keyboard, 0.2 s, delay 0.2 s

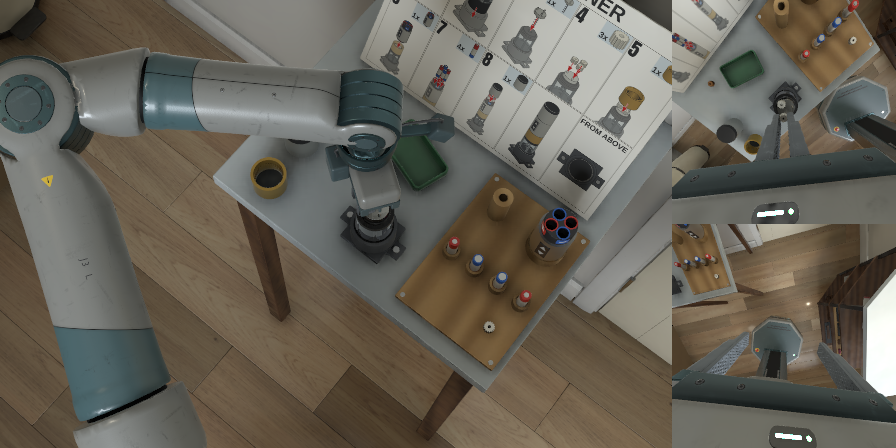R 243 922 -27, 0 100 0, 50 0 -87, 128. L 30 1125 431, 1 100 0, 26 0 -97, 13. Camera 1253, 0 94 33, 100 1 0

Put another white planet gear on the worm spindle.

L> a1 f4 s1 x13
